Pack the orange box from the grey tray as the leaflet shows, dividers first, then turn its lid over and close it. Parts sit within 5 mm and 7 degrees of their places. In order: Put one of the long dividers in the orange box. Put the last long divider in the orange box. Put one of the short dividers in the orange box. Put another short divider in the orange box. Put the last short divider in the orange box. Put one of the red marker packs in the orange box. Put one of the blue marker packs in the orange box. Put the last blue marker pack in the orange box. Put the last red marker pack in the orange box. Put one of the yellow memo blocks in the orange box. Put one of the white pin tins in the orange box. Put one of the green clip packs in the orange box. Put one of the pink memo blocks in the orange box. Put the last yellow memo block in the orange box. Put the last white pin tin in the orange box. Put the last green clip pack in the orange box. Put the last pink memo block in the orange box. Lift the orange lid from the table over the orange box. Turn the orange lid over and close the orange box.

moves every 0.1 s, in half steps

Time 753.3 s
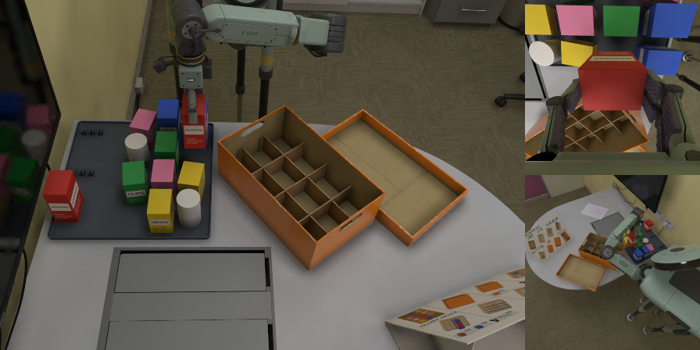C552 R475711465500600500494500600075e554677500

R571438484500478500500
R595466479500472500500
R605492478499470498500
R612508477499468498500
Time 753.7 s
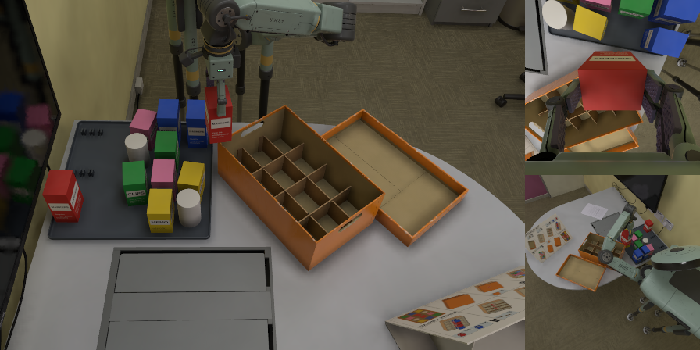C552 R493703462500600500476500597075e562676508

R612512477500466500500
R610512478502466499500
R609512476501468497500
R611512475499468498500
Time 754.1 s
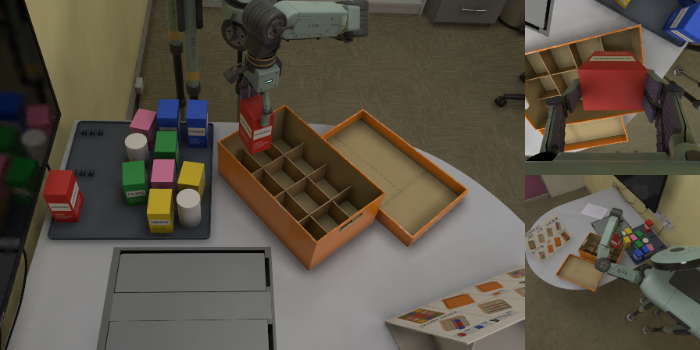C552 R513705457500600500455500589075e572680518

R605512478500470500500
R584508484500476500500
R559506488499482498500
R528502493499490498500
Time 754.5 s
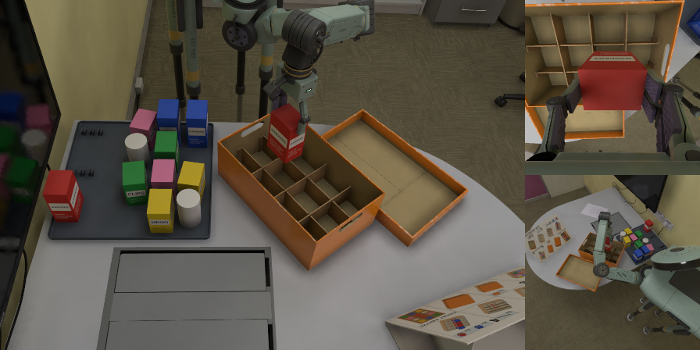C552 R534707453500600500438500578075e577682524

R510500497
hold
hold
R498528501
